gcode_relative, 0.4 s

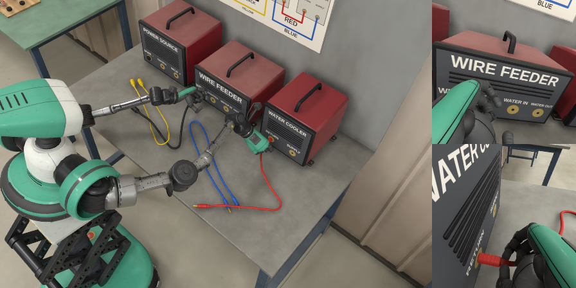R 745 -403 46, 50 3 -87, -13 -99 -11, 0, tips 15 36 107, 18 56 109, 7 45 63, -10 43 56, -22 42 51. L 699 -102 114, 31 -76 -57, -95 -26 -16, 25, tips 16 -19 107, 17 -74 108, 6 -44 75, -10 -40 66, -22 -39 60. Base. Camera -187 -925 1398, 47 40 -79, 67 -74 2

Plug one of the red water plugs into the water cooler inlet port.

T1 G91 G1 X-2.6 Y-0.6 Z-0.1
T2 G91 G1 X0.0 Y0.0 Z0.0 A0.0 B0.0 C0.0 S24.3
M100 (base) 0.5 0.0 0.1
